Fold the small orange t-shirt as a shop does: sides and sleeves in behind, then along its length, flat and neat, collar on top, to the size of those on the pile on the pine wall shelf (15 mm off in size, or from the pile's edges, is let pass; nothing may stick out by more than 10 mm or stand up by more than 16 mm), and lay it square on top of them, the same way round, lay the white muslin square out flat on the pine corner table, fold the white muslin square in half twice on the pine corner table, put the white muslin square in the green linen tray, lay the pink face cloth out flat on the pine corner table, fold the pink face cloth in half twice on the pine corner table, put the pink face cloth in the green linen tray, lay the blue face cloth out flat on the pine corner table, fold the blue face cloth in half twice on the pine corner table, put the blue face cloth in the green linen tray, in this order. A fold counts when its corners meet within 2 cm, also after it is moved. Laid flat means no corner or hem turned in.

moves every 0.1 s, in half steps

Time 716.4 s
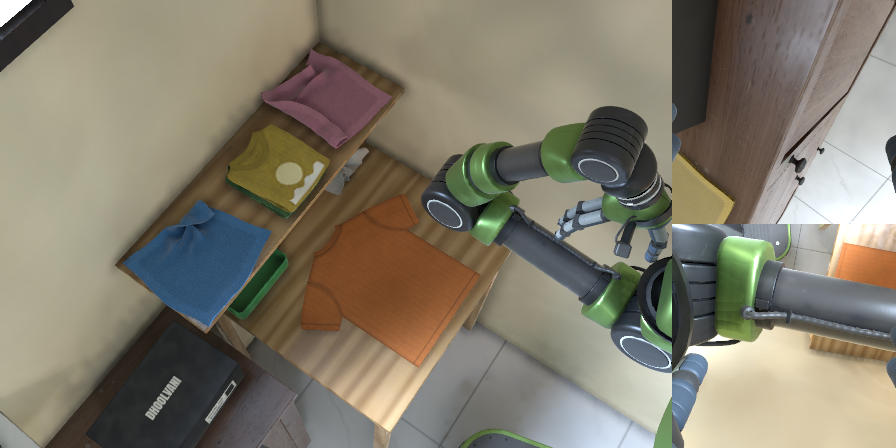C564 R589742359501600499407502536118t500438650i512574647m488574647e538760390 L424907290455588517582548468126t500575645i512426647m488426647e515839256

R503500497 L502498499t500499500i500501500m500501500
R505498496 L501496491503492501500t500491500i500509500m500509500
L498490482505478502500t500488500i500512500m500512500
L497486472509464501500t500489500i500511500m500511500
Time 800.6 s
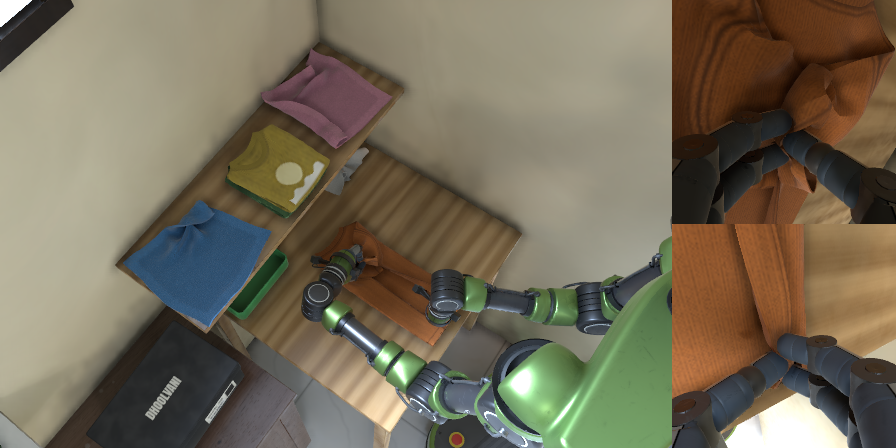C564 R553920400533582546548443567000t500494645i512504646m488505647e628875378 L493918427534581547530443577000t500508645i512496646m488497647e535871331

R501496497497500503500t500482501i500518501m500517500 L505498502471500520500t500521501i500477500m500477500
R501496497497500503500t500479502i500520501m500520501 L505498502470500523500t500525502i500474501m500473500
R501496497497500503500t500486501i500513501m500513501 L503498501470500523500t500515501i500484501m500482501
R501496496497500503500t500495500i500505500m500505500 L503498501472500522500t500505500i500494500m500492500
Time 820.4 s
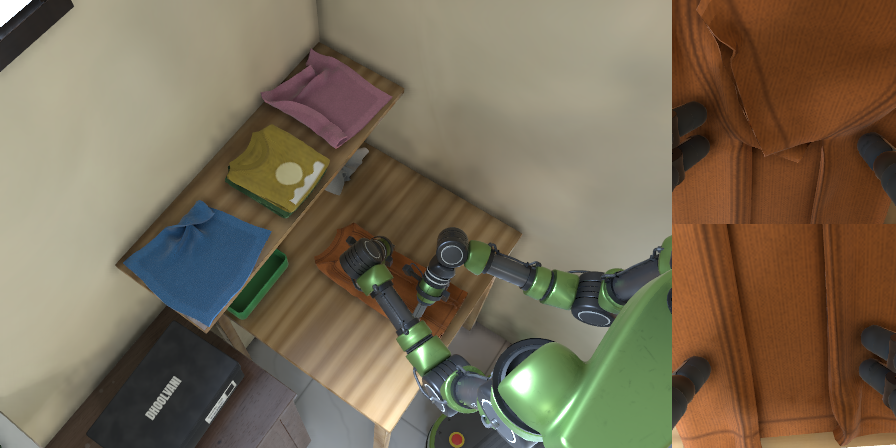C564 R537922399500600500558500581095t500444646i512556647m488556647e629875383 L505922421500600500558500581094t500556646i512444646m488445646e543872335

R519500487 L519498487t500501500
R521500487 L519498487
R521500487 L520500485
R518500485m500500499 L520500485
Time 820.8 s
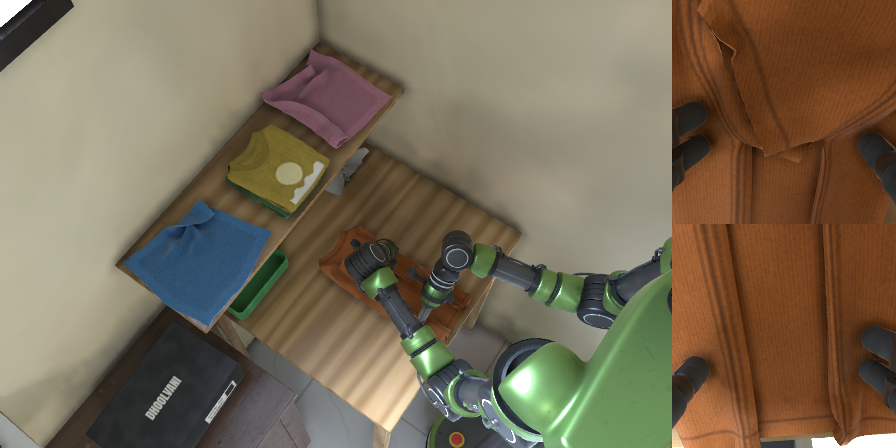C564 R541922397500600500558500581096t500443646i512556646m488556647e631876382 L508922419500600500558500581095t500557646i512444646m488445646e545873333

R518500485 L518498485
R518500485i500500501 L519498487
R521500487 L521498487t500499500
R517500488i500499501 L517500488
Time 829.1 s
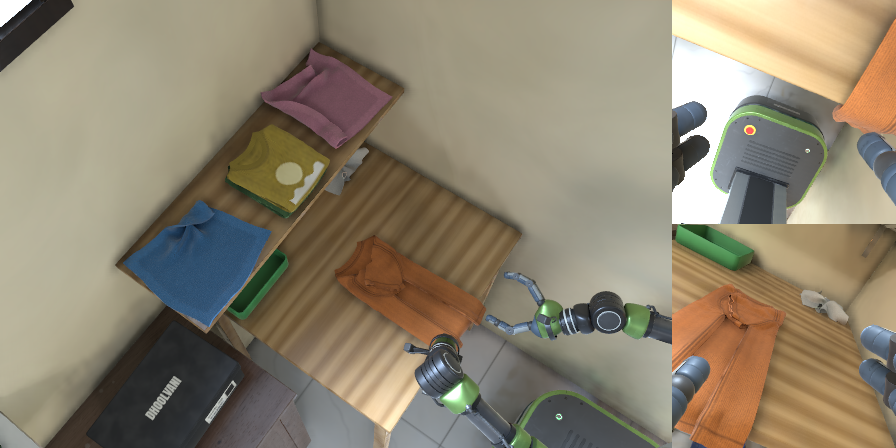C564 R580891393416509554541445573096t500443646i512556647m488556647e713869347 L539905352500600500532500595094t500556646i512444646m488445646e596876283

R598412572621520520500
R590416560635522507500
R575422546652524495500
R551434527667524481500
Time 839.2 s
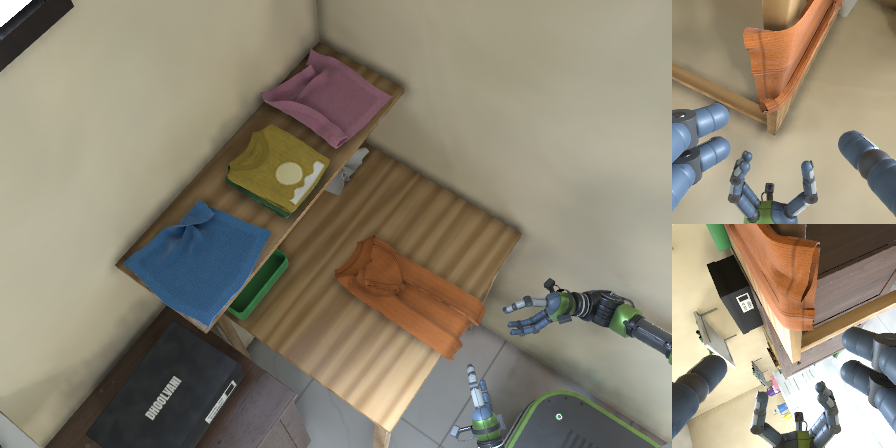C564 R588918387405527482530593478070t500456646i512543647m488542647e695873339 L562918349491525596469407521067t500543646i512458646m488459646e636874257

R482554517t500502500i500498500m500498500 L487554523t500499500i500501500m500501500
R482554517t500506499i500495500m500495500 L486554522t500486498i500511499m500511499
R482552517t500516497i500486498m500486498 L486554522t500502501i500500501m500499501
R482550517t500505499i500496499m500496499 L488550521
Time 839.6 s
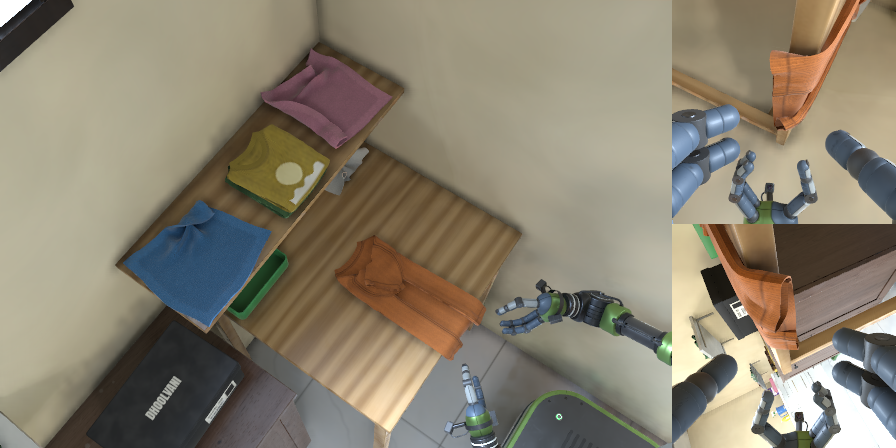C564 R586925389405527482530593478060t500461646i512538647m488538647e690875345 L560925352491525596469407521053t500535645i512464646m488465646e628876261

R487536513t500497500i500502500m500502500 L491536516
Li500498500m500498500
Rt500494501
hold
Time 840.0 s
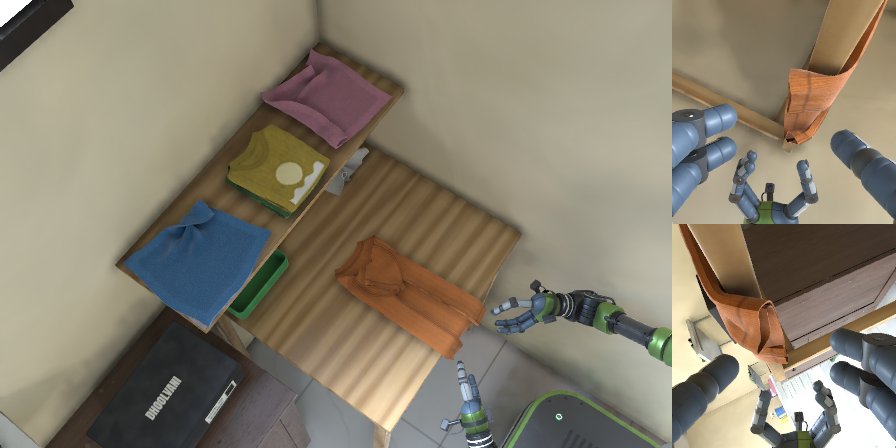C564 R584931391405527482530593478057t500463645i512537647m488537646e686876349 L558931355491525596469407521059t500539646i512463647m488462647e624877263

hold
hold
R493498498506502504500t500496500i500504500m500504500 L501498508502496506500t500504500i500496500m500496500
R487498498509506508500t500492500i500508500m500508500 L499498515506494511500t500508500i500492500m500492500
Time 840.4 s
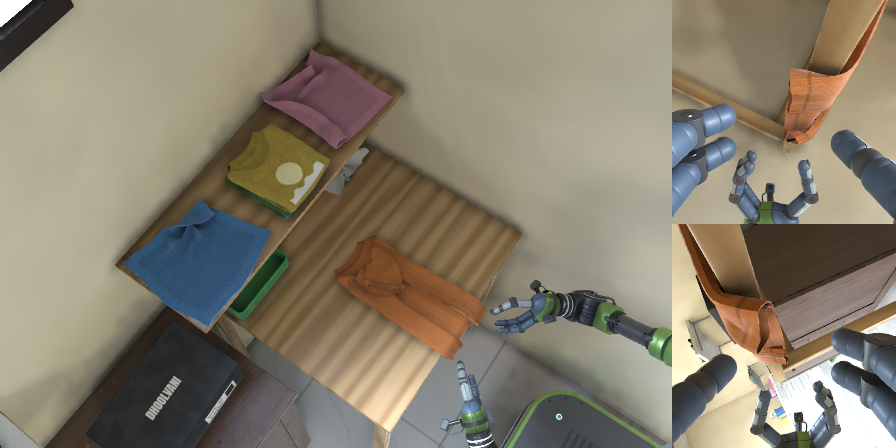C564 R583931391405527482530593479061t500461646i512538647m488538646e686877349 L558931355490525596470407521060t500539646i512462647m488462647e624877263

R480496498511508513500t500493500 L500496523507492515500i500493500m500493500
R478496497513510513500 L498494526508492516500
R478494497513510514500 L498494526508490516500
R478494497513510514500 L496494527510490518500
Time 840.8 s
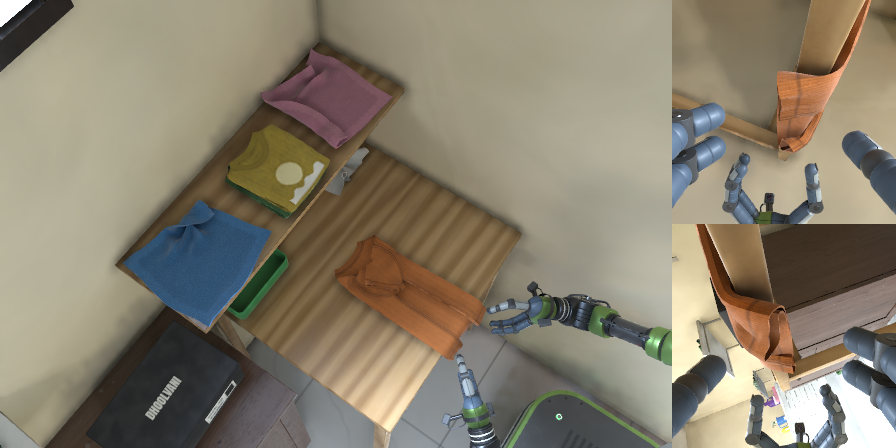C564 R580930391403521488523596483074t500454646i512545647m488545646e685877352 L558930359484520597477404516074t500546646i512455647m488455647e620877264

R478494497513510514500 L498494526510490518500
R476494498513508513500 L496494527510492516500
R474496505510506509500 L488494527506494513500
R470496512 L479496526
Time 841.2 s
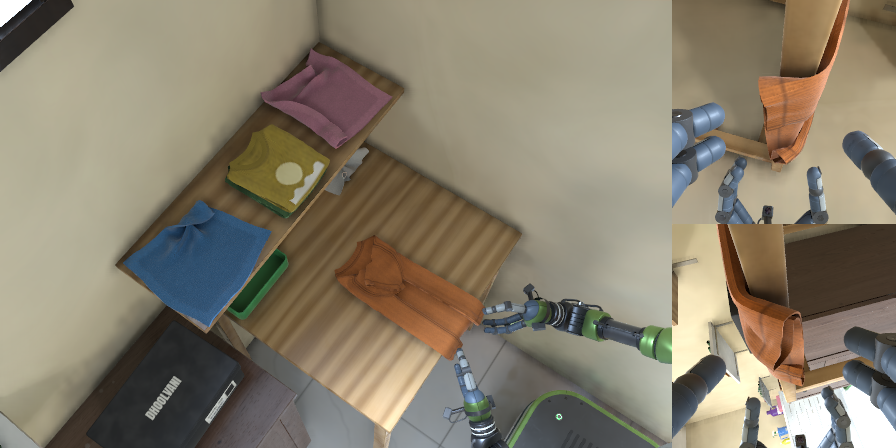C564 R576929391401515494516598489074t500454646i512545647m488545646e682877355 L557930363478514597485402511074t500547646i512455647m488455647e616878266

R468498519 L473498526
R465498522 L468498524
R466498524 L468498524
R466498524 L467498522
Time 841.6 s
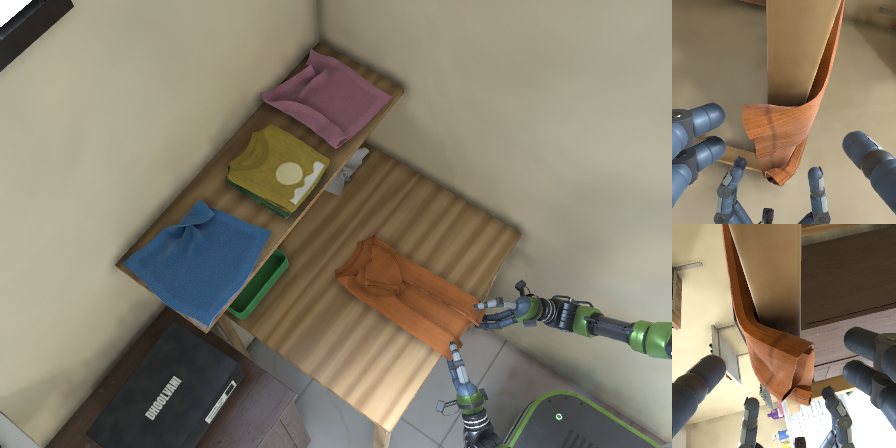C564 R571929394401514495514598490074t500454646i512545647m488545646e677878359 L552929367477513596486401510074t500547646i512455647m488455647e611878271

R468498524 L468498524
R469496521 L469498521
R480492515 L476492517
R488486508 L488488508
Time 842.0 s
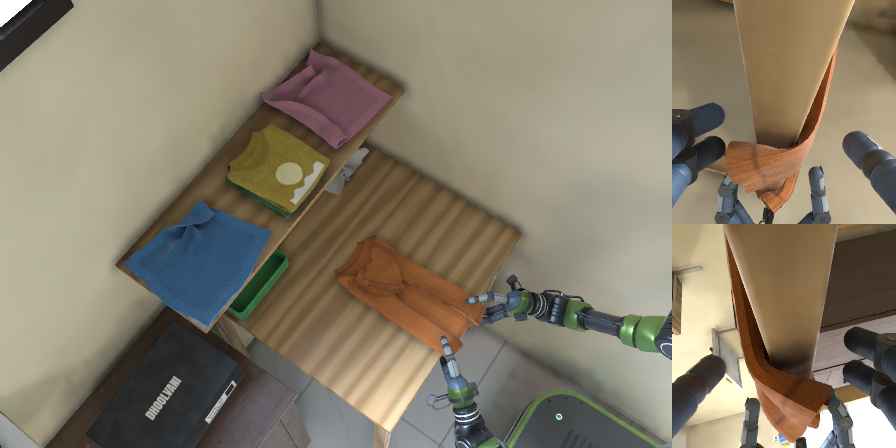C564 R566929398401514495514598490074t500454646i512545647m488545646e673878362 L547929371477513597486402510074t500547646i512455647m488455647e607878275

R498484501 L497482503
R501482497 L504482499
R506484494 L507484496
R510490492 L510490492
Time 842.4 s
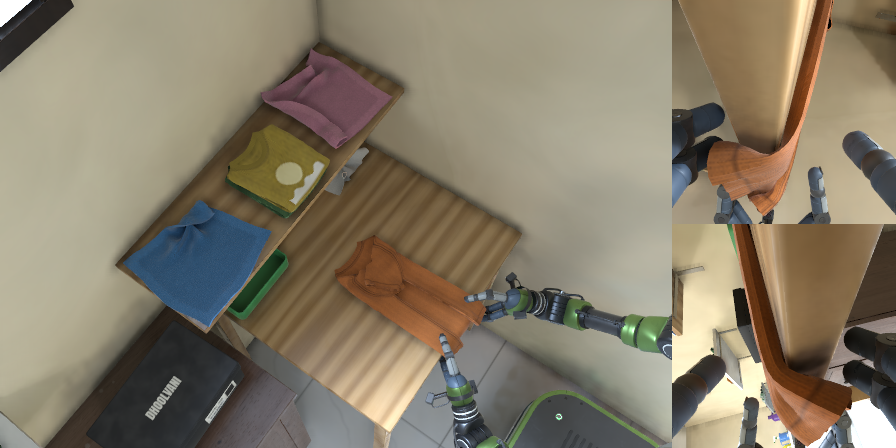C564 R565927398401514495515598490074t500454646i512545647m488545646e674878361 L546927371477513596486402510074t500547646i512455647m488455647e608878273

R512492492 L512494492
R514496491 L513496489
R514496491 L513494489
R516496490 L515494489
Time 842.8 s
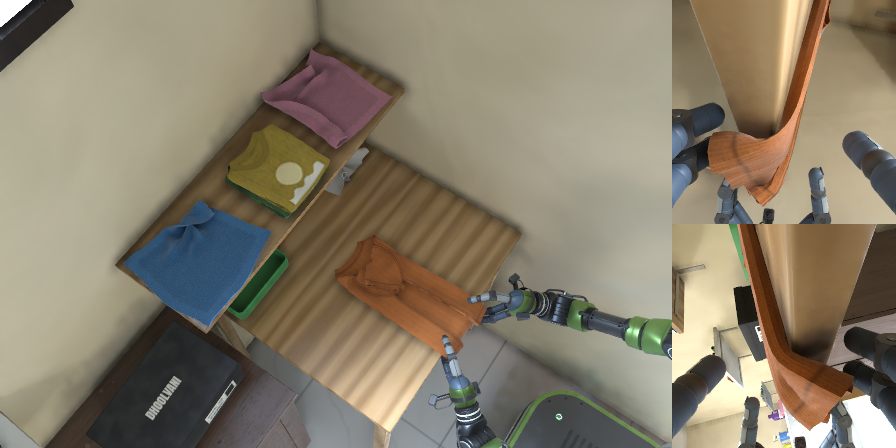C564 R567926397401514495515598490074t500454646i512545647m488545646e677878360 L548926370477513596486402510074t500547646i512455647m488455647e611878271

R514492491 L514492491
R512488492 L512490492
R510486492 L511486494
R508484493 L508486493
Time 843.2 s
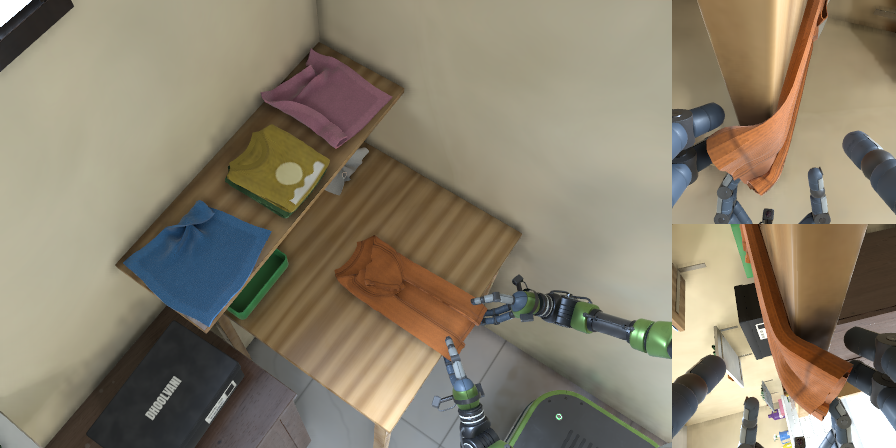C564 R569925396401514495515598490074t500454646i512545647m488545646e679878358 L550925369477513596486402510074t500547646i512455647m488455647e613878269

R506480494 L509480495
R507476496 L507476496
R505474496 L505474496
R504476499 L503476497
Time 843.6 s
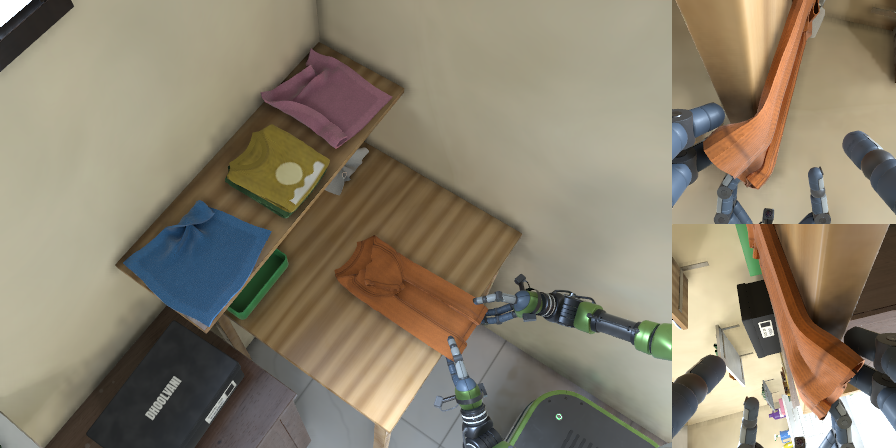C564 R570921395401514495515598490074t500454646i512545647m488545646e682877356 L551921368477513596486402510074t500547646i512455647m488455647e616878267

R501482497 L501482497
hold
hold
R502498499
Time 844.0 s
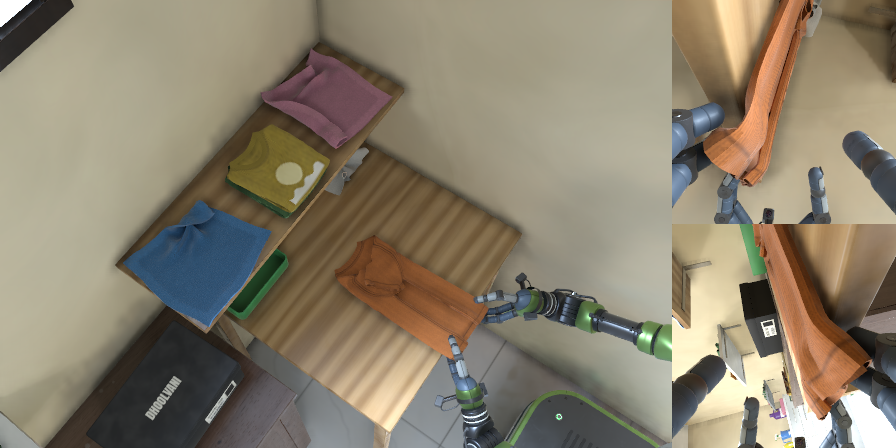C564 R570919395401514495515598490074t500454646i512545647m488545646e683877355 L551919368477513596486402510074t500547646i512455647m488455647e617877266

hold
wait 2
L505500502
L509500508
L510502511
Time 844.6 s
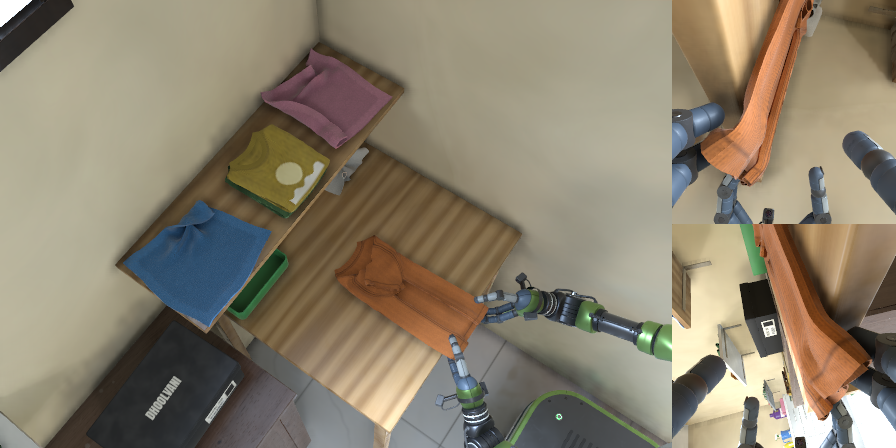C564 R570919395401514495515598490074t500454646i512545647m488545646e683877355 L552920369477513596486402510074t500547646i512455647m488455647e617877266

L511500513
L511500513
L511500513
hold
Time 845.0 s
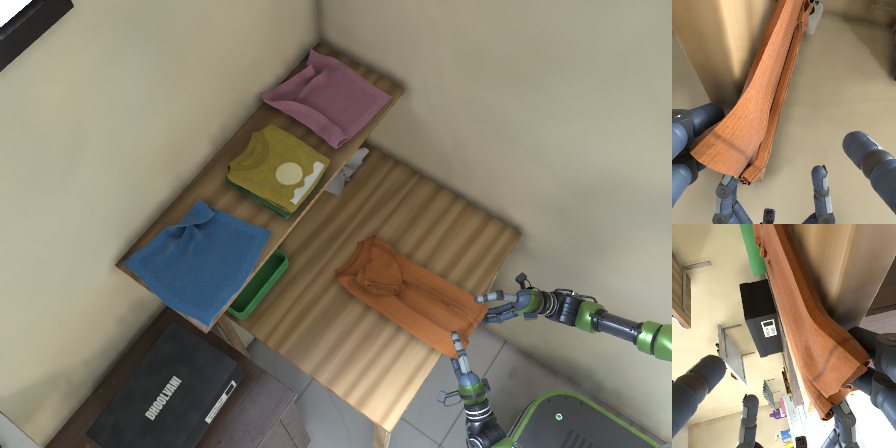C564 R570919395401514495515598490074t500454646i512545647m488545646e683877355 L553920371477513596486402510074t500547646i512455647m488455647e616878266

hold
hold
hold
R501500497t500504500i500496500m500496500 L502500499t500496500i500504500m500504500
R501502497t500505500i500495500m500495500 L502502499i500505500m500505500
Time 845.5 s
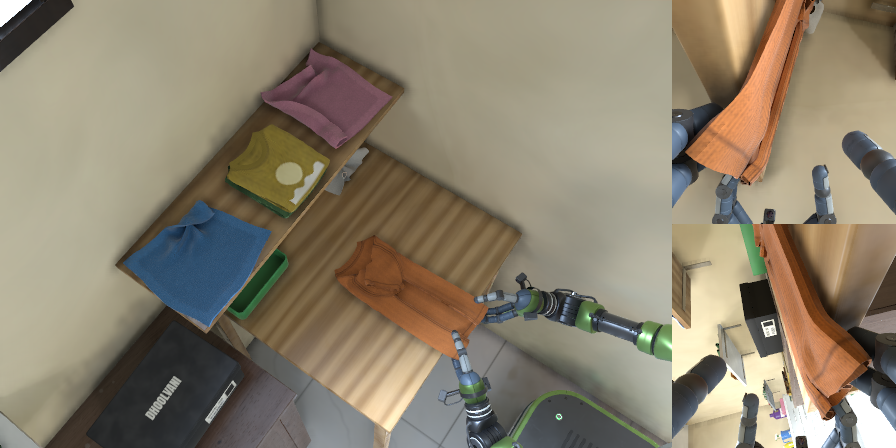C564 R570919395401514495515598490072t500455646i512544647m488544646e683877355 L553920371477513596486402510072t500545646i512456647m488456647e616878266

R501504497m500495500 L501504497t500496500
R504506499t500505500i500495500m500495500 L503506497t500495500i500505500m500505500
R504506499t500505500i500495500m500495500 L503506497t500495500i500505500m500505500
R504506499t500505500i500495500m500495500 Lt500495500i500505500m500505500
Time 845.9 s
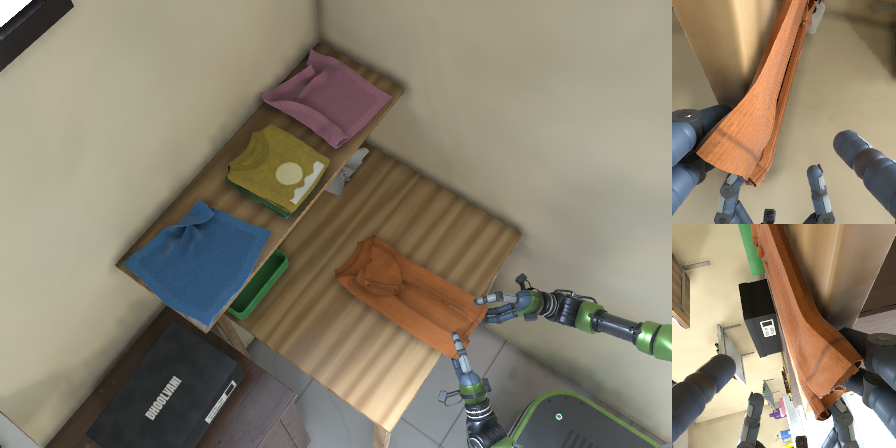C564 R570920395401514495514598490060t500461646i512538647m488538646e683877355 L553921371477513596486402510061t500540646i512462647m488462647e615878266

R503506497t500505500i500495500m500495500 L504504499t500495500i500505500m500505500
R503506497t500505500i500495500m500495500 L504504499t500495500i500505500m500505500
R503506497t500505500i500495500m500495500 L503506497t500495500i500505500m500505500
Rt500505500i500495500m500495500 L503506497t500495500i500505500m500505500
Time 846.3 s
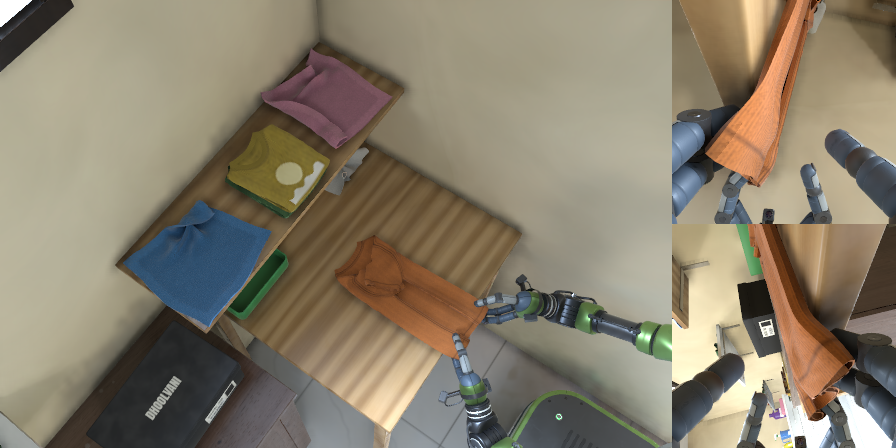C564 R570922394401514495515598490049t500467646i512533647m488533647e683877355 L554922371477513597486402510050t500534646i512467647m488467647e615878267

R504504499t500505500i500495500m500495500 L503506497t500494500i500505500m500505500
R504506499t500505500i500495500m500495500 L503506497t500494500i500505500m500505500
Rt500505500i500495500m500495500 Lt500494500i500505500m500505500
R501506497t500505500i500495500m500495500 L504504499t500494500i500505500m500505500
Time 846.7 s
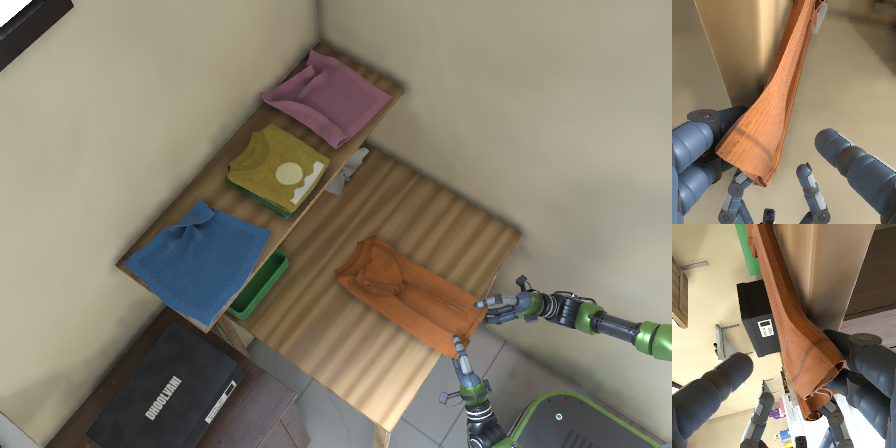C564 R571923394401514495514598490038t500472646i512528647m488528647e682877356 L554923371477513596486402510038t500528646i512473647m488473647e615878267

R501506497t500505500i500495500m500495500 L504504499t500494500i500505500m500505500
R503506497t500505500i500495500m500495500 L504506499t500494500i500505500m500505500
R503506497t500506500i500495500m500495500 L503506497t500494500i500505500m500505500
Rt500505500i500495500m500495500 L503506497t500494500i500505500m500505500
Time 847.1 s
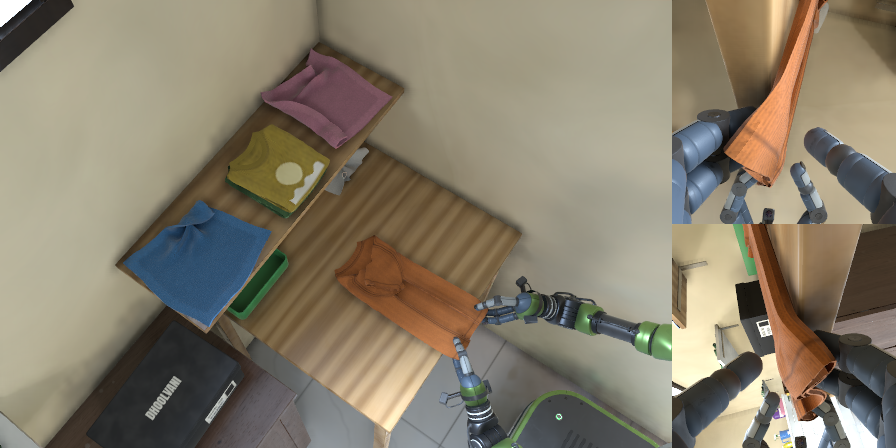C564 R571924394401514495515598490027t500478646i512522647m488522647e682877356 L554924371477513597486402510025t500521646i512478647m488478647e614878268

R504506499t500505500i500495500m500495500 Lt500494500i500505500m500505500
Rt500505500i500495500m500495500 L501504497t500494500i500505500m500505500
R504506499t500505500i500495500m500495500 L501504497t500494500i500505500m500505500
R501506497t500505500i500495500m500495500 L501506497t500494500i500505500m500505500
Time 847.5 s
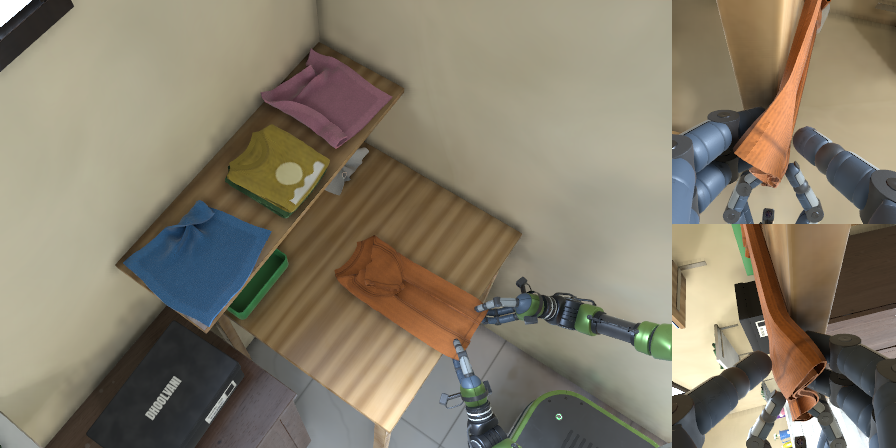C564 R571925394401514495515598490015t500484646i512517647m488517647e681878356 L554925370477513596486402510013t500514646i512484647m488483647e614878268

R501506497t500506500i500495500m500495500 L504506499t500494500i500505500m500505500
R501506497t500506500i500495500m500495500 L504506499t500494500i500505500m500505500
Rt500506500i500495500m500495500 Lt500494500i500505500m500505500
Rt500506500i500495500m500495500 Lt500494500i500505500m500505500
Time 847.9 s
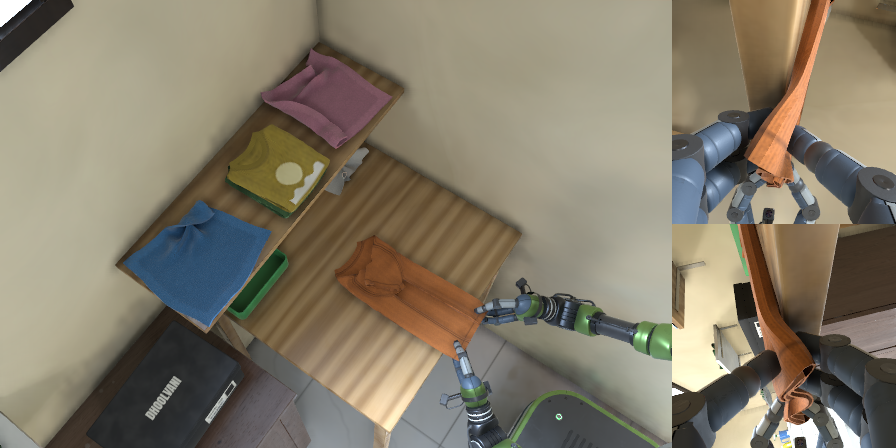C564 R571926394401514495515598490004t500491646i512511647m488511647e681878357 L555926370477513596486402510002t500508646i512489647m488489647e614878268

Rt500506500i500494500m500495500 Lt500494500i500506500m500506500
Rt500506500i500494500m500495500 Lt500494499i500506499m500506499
Rt500507499i500493499m500494499 Lt500497498i500508499m500507499
Rt500503499i500492499m500493499 Li500509499m500508499
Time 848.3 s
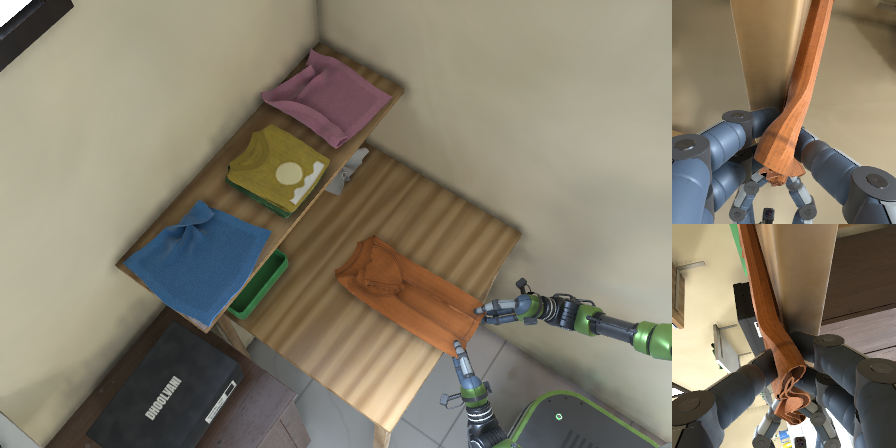C564 R571926394401514495515598490000t500492648i512510648m488510648e681878357 L555926370477513596486402510000t500508647i512490648m488491648e613878268

Ri500496498m500492499 Li500504499
Rt500511495i500491496m500493497 Li500502498m500508498
Rt500523488i500483492m500485492 Lt500483492i500513494m500511494
Rt500532480i500476487m500478487 Lt500472484i500522489m500520489
